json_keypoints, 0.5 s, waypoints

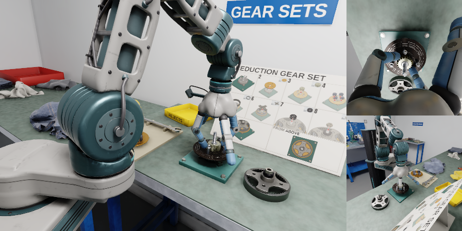R 347 -367 70, 0 0 -100, 36 -93 0, 39, tips 0 -27 158, 124 0 138, 0 31 159, -124 0 138. Base. Camera -241 -349 371, 92 17 -36, 20 -98 4
{"arm": {"points": [346.2, -367.4, 189.6, 335.9, -339.6, 69.6, 357.1, -395.0, 69.6], "thumb": [0.0, -27.3, 158.5], "index": [124.1, 0.0, 137.8], "middle": [0.0, 31.0, 158.6], "ring": [-124.1, 0.0, 138.0]}, "base": [0.0, 0.0, 0.000]}

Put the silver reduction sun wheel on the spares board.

{"arm": {"points": [346.3, -367.7, 189.3, 339.1, -347.7, 69.3, 354.2, -387.3, 69.3], "thumb": [0.0, -15.5, 152.8], "index": [112.6, 0.0, 146.7], "middle": [0.0, 9.1, 149.1], "ring": [-111.7, 0.0, 147.8]}, "base": [0.0, 0.0, 0.001]}
